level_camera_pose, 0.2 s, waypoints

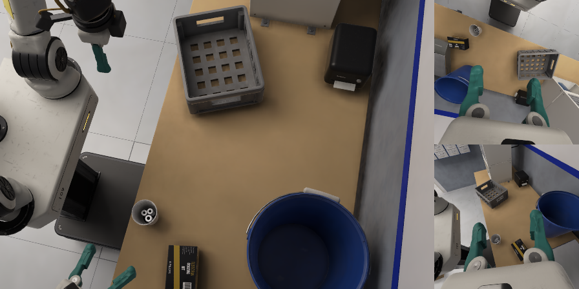R -217 750 34, 46 41 78, 88 -16 -44, 72. L -233 693 423, -4 100 -3, 14 3 99, 72. Camera 1273, -4 95 31, 100 4 0
R446687258546541578588484456072 L442673356496600497514503599072

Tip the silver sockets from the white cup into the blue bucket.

R446688258 L441696347487598485485513598072
